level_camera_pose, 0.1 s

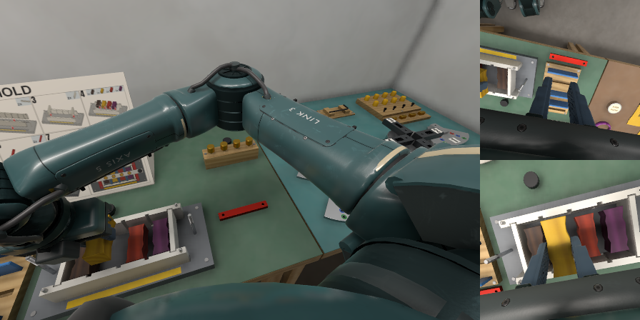R -255 357 173, -9 95 30, 96 -1 29, 32. L -420 223 4, 0 100 1, -96 0 -29, 24. Base. Camera 466, 0 69 72, 100 0 0
R436589293491595530596499529032 L395556251500600501404500471024 B500500500

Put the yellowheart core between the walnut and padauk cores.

R436590293491595530596500529000
